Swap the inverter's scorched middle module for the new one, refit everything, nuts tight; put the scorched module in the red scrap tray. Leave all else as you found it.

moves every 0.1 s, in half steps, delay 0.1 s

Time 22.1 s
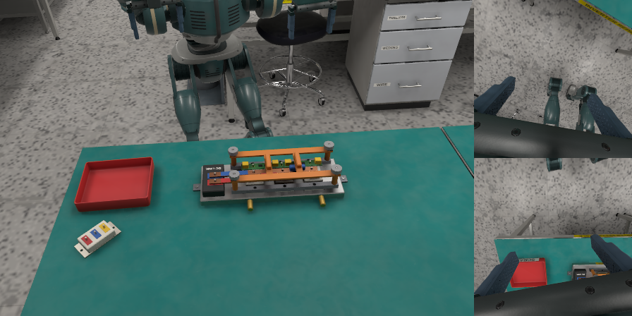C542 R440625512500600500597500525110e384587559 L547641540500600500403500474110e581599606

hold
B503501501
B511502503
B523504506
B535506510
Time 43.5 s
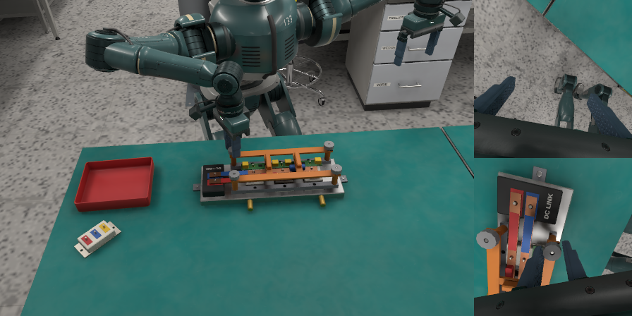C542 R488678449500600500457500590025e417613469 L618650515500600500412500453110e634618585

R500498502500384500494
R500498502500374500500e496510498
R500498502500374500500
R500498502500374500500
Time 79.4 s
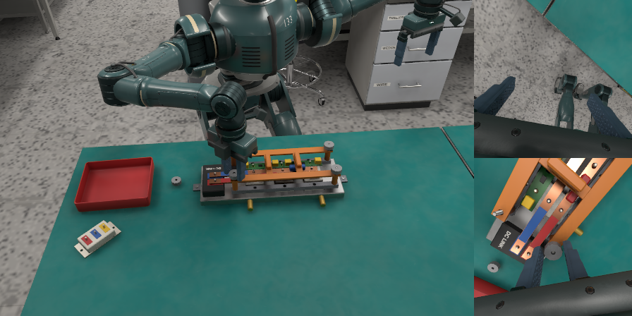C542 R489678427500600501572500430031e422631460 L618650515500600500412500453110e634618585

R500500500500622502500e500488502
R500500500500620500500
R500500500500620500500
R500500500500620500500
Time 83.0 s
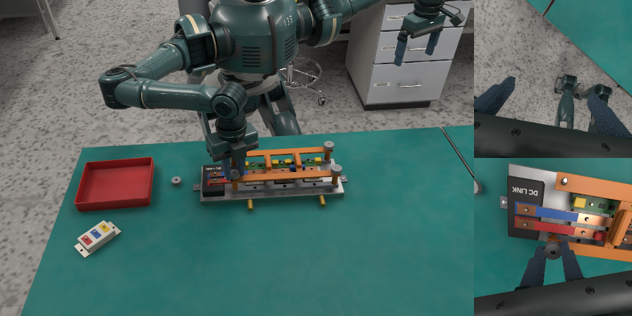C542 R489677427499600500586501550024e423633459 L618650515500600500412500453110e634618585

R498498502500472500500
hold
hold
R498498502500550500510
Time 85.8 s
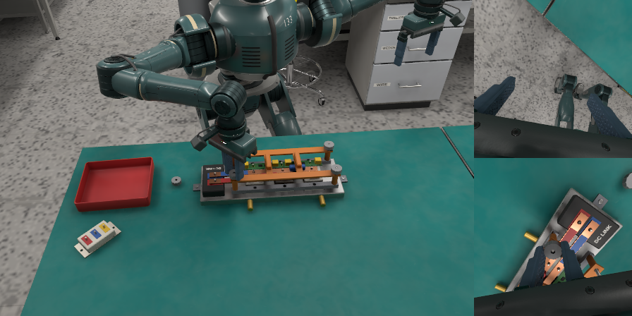C542 R489677427500600499421500561025e422626461 L618650515500600500412500453110e634618585

R500500500500380500500e502502498
R500500500500380500493
R500500500498380500504
R500498500498380500500
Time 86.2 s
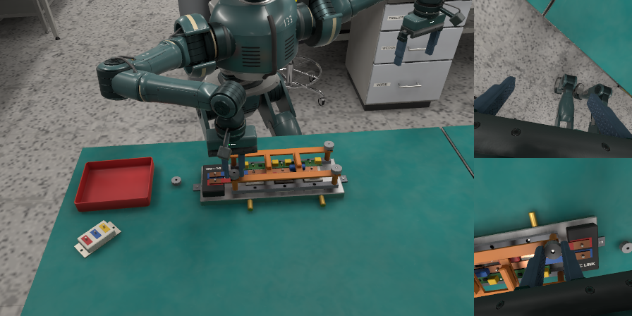C542 R489677427500600500402500481025e422627460 L618650515500600500412500453110e634618585

R500498500498378500500
R500498500498378500500e500500500
R500498500498378500500
R500498500498380500500
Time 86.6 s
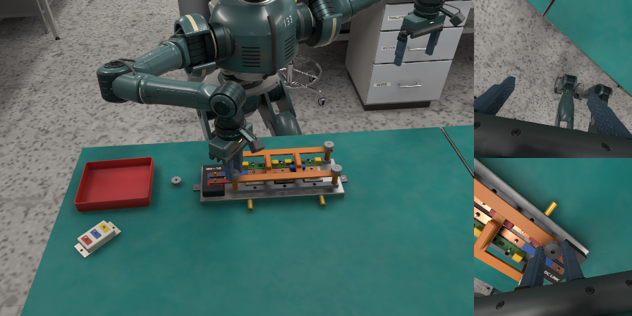C542 R489677427500600500442500418025e422629460 L618650515500600500412500453110e634618585

R500498500498380500500
R500496500498380500500
R500496502498380500500e500500500
R500496502498380498500
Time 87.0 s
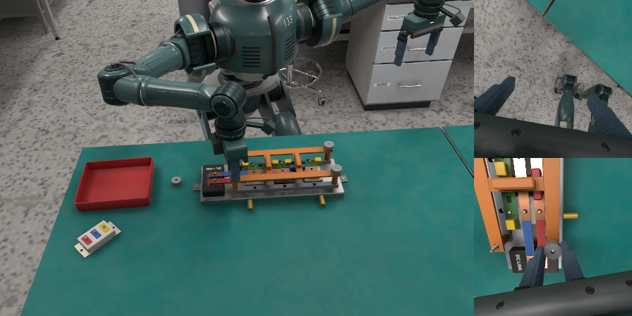C542 R489677427500600501536501407025e422630460 L618650515500600500412500453110e634618585

R500496502498380498500
R500496502498378498500
R500496502498378498500e500500500
R500494502500380498500
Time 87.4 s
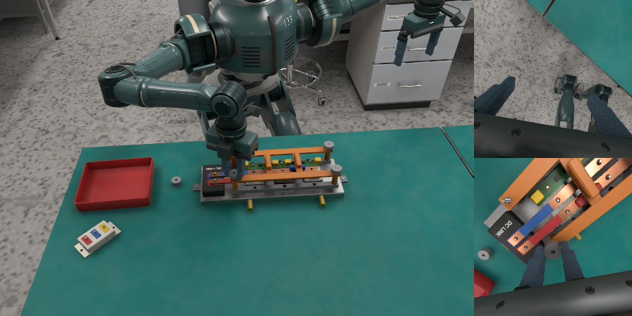C542 R489677427499600500594501467025e423631459 L618650515500600500412500453110e634618585

R500494502500380498500
R500494502500378498500
R500494502500386498500
R500494502500428498500
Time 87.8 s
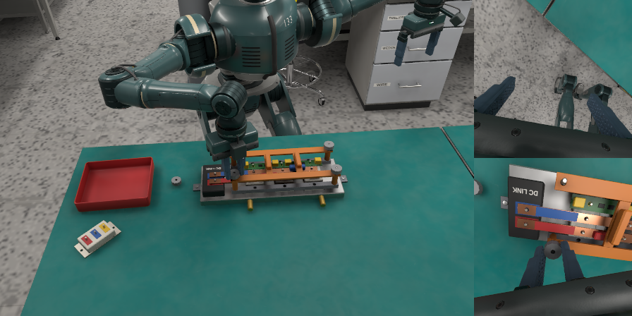C542 R489677427499600500591501541025e423632459 L618650515500600500412500453110e634618585

R500494502500472500500
hold
hold
R498488500e500488502
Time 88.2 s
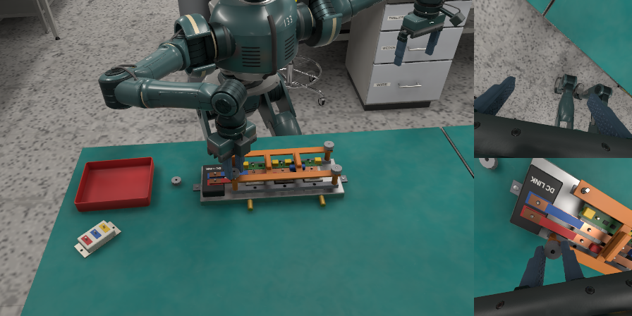C542 R489676427499600500573501568025e423633459 L618650515500600500412500453110e634618585

R496474500500504500500
R488462501500516500500
R476462501500532500500
R458478500500562500500
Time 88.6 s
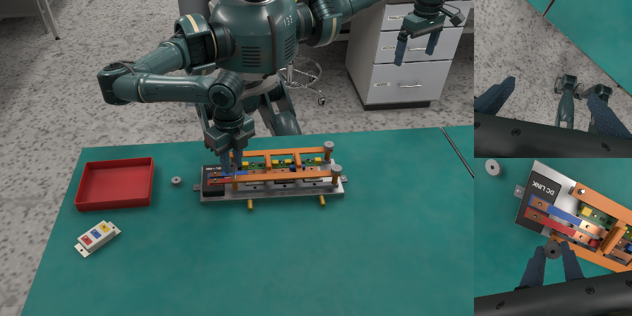C542 R488670427499600500578500562025e422630460 L618650515500600500412500453110e634618585

R444500499502590500500
R442516499502606500500
R448522499500608500500
R454524500500608500500e461506526
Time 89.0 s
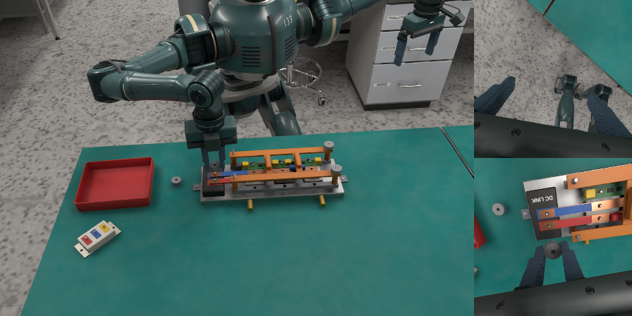C542 R477671427500600501600500502025e415631464 L618650515500600500412500453110e634618585

R456524498500608500500
R458524498500608500500
R458526500502608500500
R458526500502608500500
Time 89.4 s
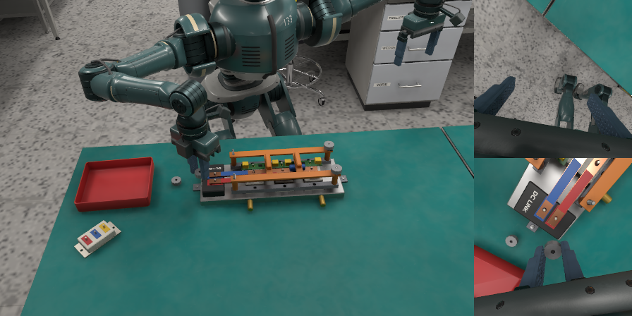C542 R467676427500600500573500431025e408633469 L618650515500600500412500453110e634618585

R460528500500608500500
R460530500500610500500
R458532498500610500500
R456540498500608500500e477508525
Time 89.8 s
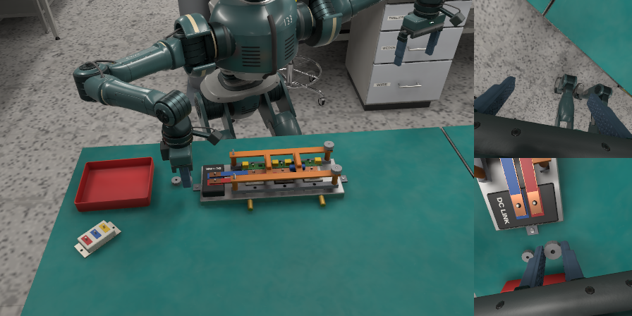C542 R459682427501600500502500400025e402636473 L618650515500600500412500453110e634618585

R458546500500604500500
R468548500500582500500
R478548499500552500500
R488538499500526500500
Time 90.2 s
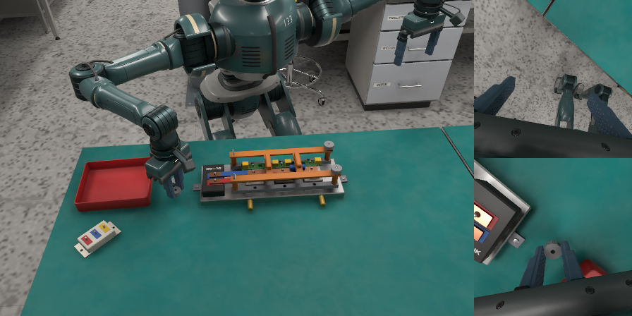C542 R451692427500600500441500419025e397639478 L618650515500600500412500453110e634618585

R496524500
hold
hold
hold
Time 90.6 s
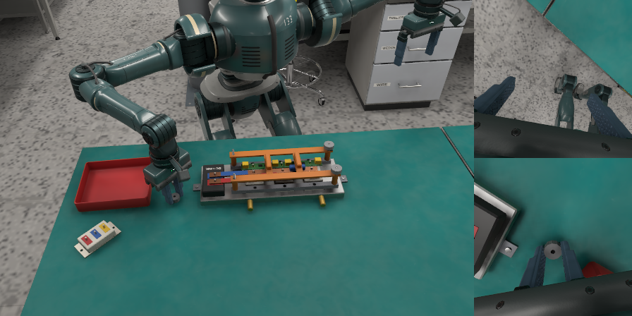C542 R450696427500600500435500424025e396640479 L618650515500600500412500453110e634618585

R500502500
R500504500
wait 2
R500502500
R500500500502500500513
hold
R500500500500500500500
hold
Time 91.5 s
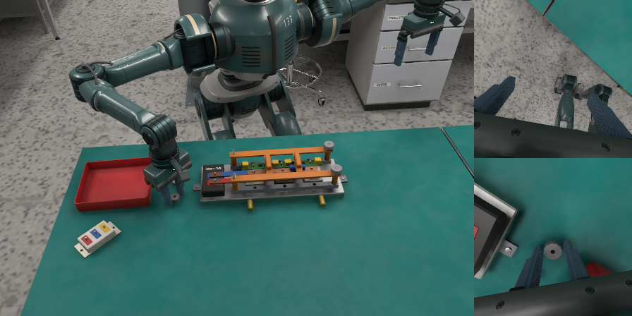C542 R450696427500600501435501424037e397640479 L618650515500600500412500453110e634618585

hold
hold
R500480500
R500458500
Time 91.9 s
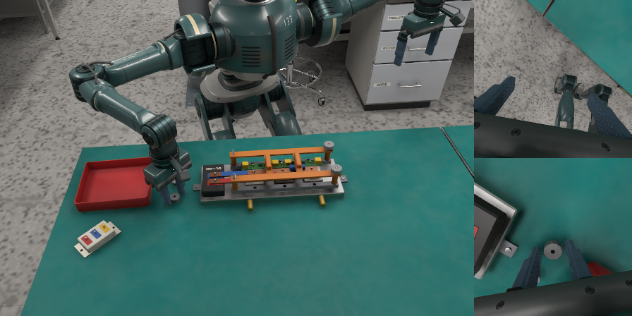C542 R450696427500600500435500424038e396640479 L618650515500600500412500453110e634618585

R504432500500502500500
R512418501500506500500
R540422502500520500500
R570434504500536500500e540470460
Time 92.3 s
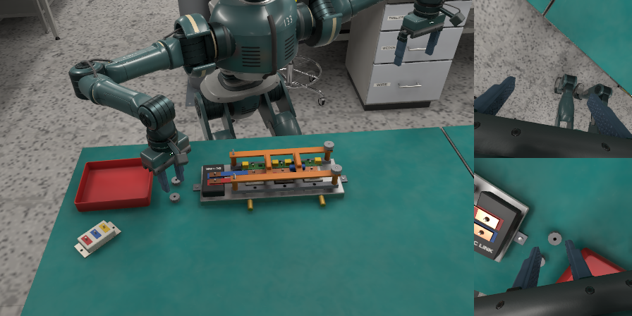C542 R452681427501600500432500426038e397638478 L618650515500600500412500453110e634618585

R594452503502550502500e555464451
R606466503502558500500
R610478504500564500500
R612482504500570500500
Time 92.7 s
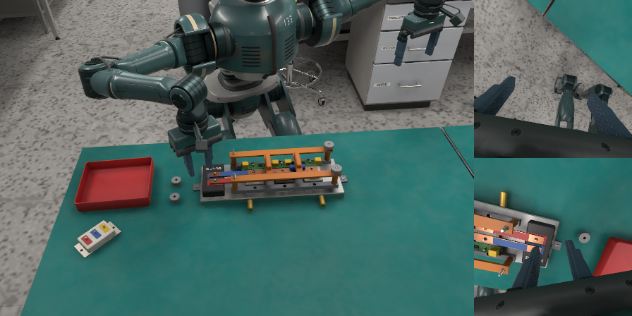C542 R472672427500600500410500456038e408631469 L618650515500600500412500453110e634618585

R614486504500574500500
R614486504500576500500
R612484504500578500500e592468469
R612484504500578498500e595468475
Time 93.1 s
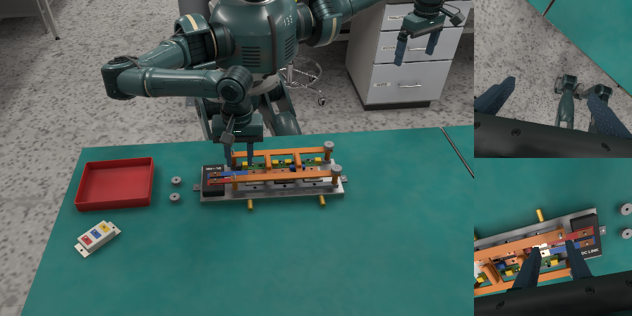C542 R496668428500600500400500507038e426626459 L618650515500600500412500453110e634618585

R614482504500578498500e599472481
R614484504500578500500
R612484504500574500500
R612486504500570500500
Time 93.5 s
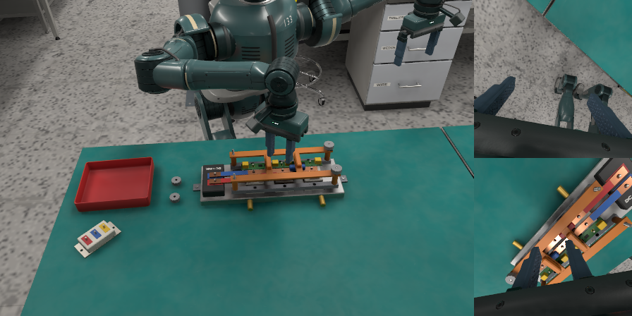C542 R520665429499600500419499559038e447620455 L618650515500600500412500453110e634618585

R612490504500566500500
R610498504500560500500
R598516503500550498500
R578534502498538498500
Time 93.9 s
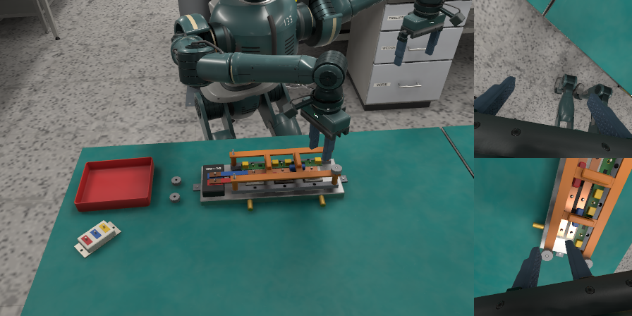C542 R543664429499600501454499589038e471618456 L618650515500600500412500453110e634618585

R544544500498520500500
R518542501
R504526498
R500510500500500498500
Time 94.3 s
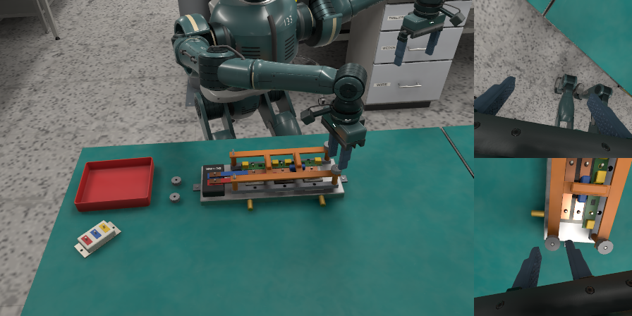C542 R551671430499600500466500594038e482622458 L618650515500600500412500453110e634618585

hold
hold
R500504498
R500512498
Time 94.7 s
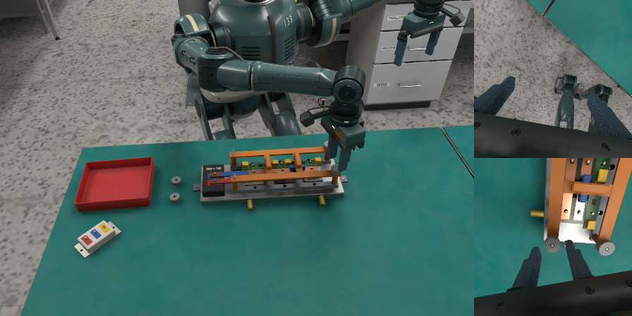C542 R551672430500600500466500594038e482622458 L618650515500600500412500453110e634618585

R500520500
R500524500
R500522500
R500518500
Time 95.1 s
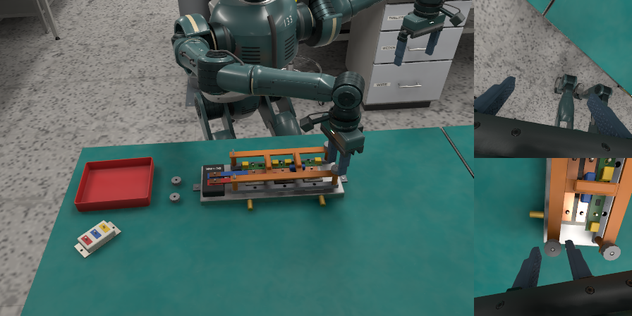C542 R551677430500600500466500594038e482624457 L618650515500600500412500453110e634618585

hold
hold
R500500500
R500500500500500500477
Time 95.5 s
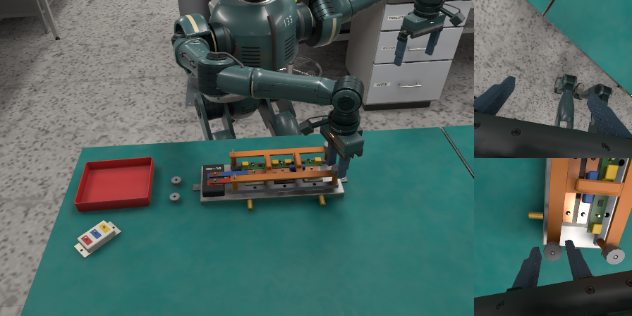C542 R551678430500600500466500594038e481625457 L618650515500600500412500453110e634618585

hold
hold
hold
hold
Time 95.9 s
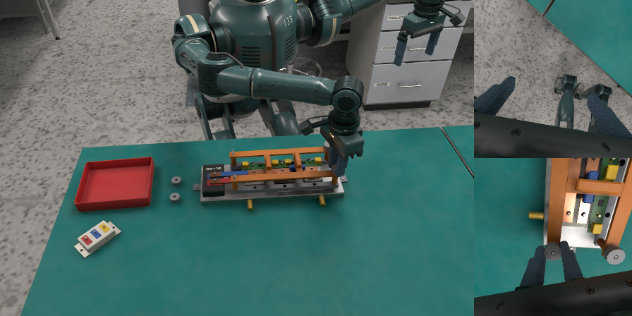C542 R551678430500600500466500594023e481625457 L618650515500600500412500453110e634618585

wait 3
R500500500500452500500
R500500500500404500500
R500500502500382500500
R500500502498380500500
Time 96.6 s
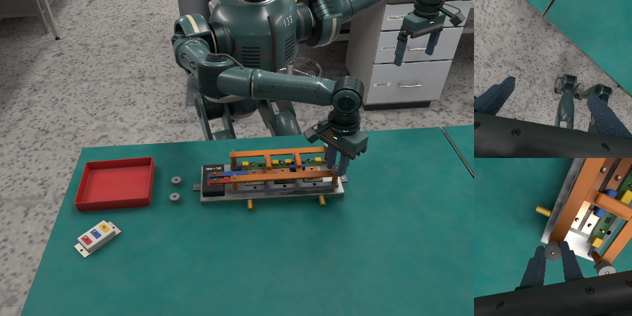C542 R551678429500600500429500571023e481626457 L618650515500600500412500453110e634618585

R500500502498380500500
R500500502498380500500
R500500502500380500500
R500500502500380500500
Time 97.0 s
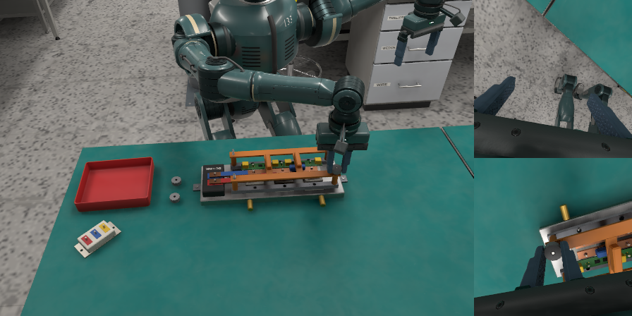C542 R551678429500600500400500493023e482627456 L618650515500600500412500453110e634618585

R498500502500380500500
R498500502500380498500
R498500502500378500500
R498498502500380500500
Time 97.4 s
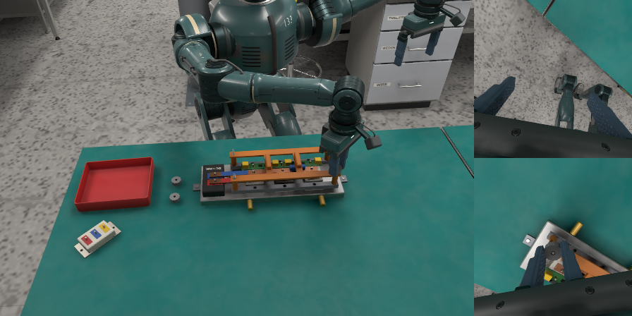C542 R552678429500600500433500426023e482629456 L618650515500600500412500453110e634618585

R498498502500380500500
R498498502500380500500
R498498500500380500500
R498498500500380500500
